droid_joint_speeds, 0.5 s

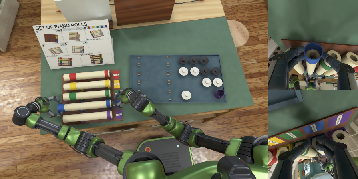R joints -53 27 97 -17 -78 -100, 460 327 45, 2 67 -75, -97 20 15, 17, tips 0 -18 145, 12 17 147, -12 16 147. L joints 61 47 64 52 -107 146, 458 660 48, -2 -51 -86, 100 -4 0, 42, tips 0 30 145, 12 -30 146, -12 -29 146. Torso joints 488. Base. Camera 160 245 1194, 30 -3 -95, -13 -99 0

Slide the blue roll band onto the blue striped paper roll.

[0.00, 0.00, 0.00, 0.00, 0.00, 0.00, 0.86, 0.000, 0.000, 0.000, 0.000, 0.000, 0.000, 0.000, 0.000, 0.000, 0.01, 0.03, -0.10, 0.06, 0.00, 0.02, 0.78, 0.000, 0.000, 0.000, 0.000, 0.000, 0.000, 0.000, 0.000, 0.000, 0.000, 0.000, 0.000, 0.000]
